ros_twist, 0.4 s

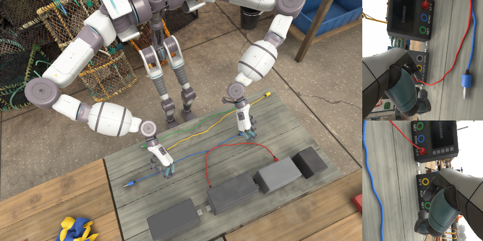R 693 -380 98, 36 -57 -74, 87 50 4, 17, tips 24 32 133, 25 84 135, 9 54 93. L 744 155 96, 47 48 -74, -75 66 -5, 16, tips 24 -33 133, 25 -84 135, 9 -54 93. Base. Camera 1046 -313 1149, -47 14 -87, 47 87 -12

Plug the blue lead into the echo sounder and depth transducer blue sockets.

right_twist: {linear: {x: -0.103, y: -0.251, z: -0.037}, angular: {x: 0.01, y: 0.00, z: -0.76}}
right_gripper: {position: 0.017}
right_thumb: {thumb_x: 0.000, thumb_y: 0.000, thumb_z: 0.000}
right_index: {index_x: 0.000, index_y: 0.000, index_z: 0.000}
right_middle: {middle_x: 0.000, middle_y: 0.000, middle_z: 0.000}
left_twist: {linear: {x: -0.085, y: -0.027, z: -0.039}, angular: {x: -0.01, y: 0.01, z: 0.78}}
left_gripper: {position: 0.016}
left_thumb: {thumb_x: 0.000, thumb_y: 0.000, thumb_z: 0.000}
left_index: {index_x: 0.000, index_y: 0.000, index_z: 0.000}
left_middle: {middle_x: 0.000, middle_y: 0.000, middle_z: 0.000}
cmd_vel: {linear: {x: 0.000, y: 0.000}, angular: {z: 0.000}}
